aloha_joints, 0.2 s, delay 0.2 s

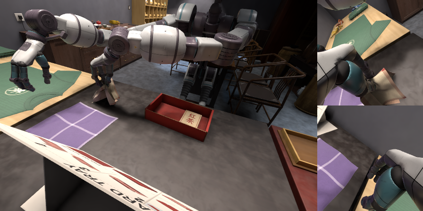R joints 94 46 -34 56 59 -71 -9, 943 -571 957, 0 0 -100, 100 8 0, 52, tips 21 22 153, 30 95 154, 6 94 155. L joints 114 -8 -86 57 97 -56 -27, 752 -394 928, 1 -1 -100, -5 100 -1, 0, tips 22 -45 154, 32 -62 155, 6 -60 154. Torso joints 397. Base. Camera 1273 85 1271, -78 -27 -56, -38 92 10
[1.984, -0.141, -1.495, 0.998, 1.694, -0.983, -0.469, 0.00, 0.022, -0.045, 0.154, 0.032, -0.062, 0.155, 0.006, -0.060, 0.154, 1.636, 0.796, -0.589, 0.978, 1.031, -1.235, -0.165, 0.44, 0.021, 0.022, 0.153, 0.030, 0.095, 0.154, 0.006, 0.094, 0.155, 0.397, 0.000, 0.000, 0.000]

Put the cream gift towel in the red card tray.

[2.035, -0.112, -1.465, 1.037, 1.729, -1.033, -0.461, 0.00, 0.024, -0.073, 0.143, 0.029, -0.045, 0.147, 0.006, -0.053, 0.150, 1.635, 0.797, -0.590, 0.979, 1.030, -1.235, -0.164, 0.44, 0.022, 0.022, 0.154, 0.030, 0.095, 0.154, 0.006, 0.094, 0.155, 0.397, 0.000, 0.000, 0.000]
